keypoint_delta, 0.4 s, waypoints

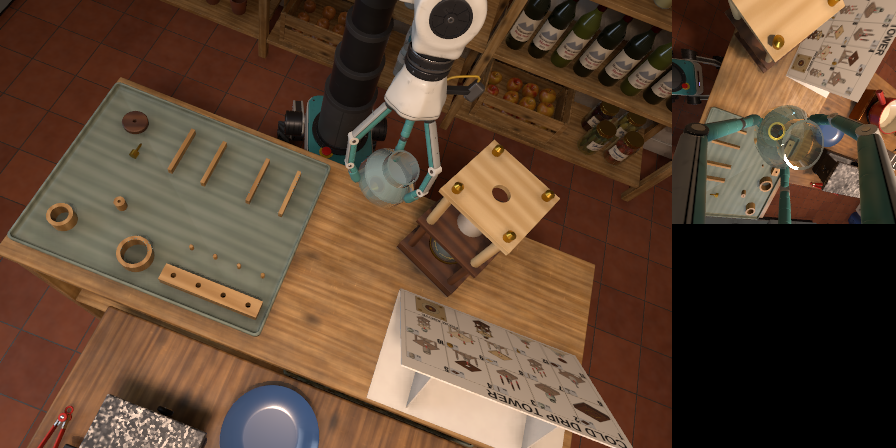R 184 671 377, -1 97 -24, -40 -23 -89, 85, tips 0 -47 199, 42 26 200, -43 26 199. Base. Camera 1037, 13 91 39, 99 -15 0

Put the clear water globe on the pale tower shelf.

R628427520539488473562494496t500517498i488492499m515487498 B500500500
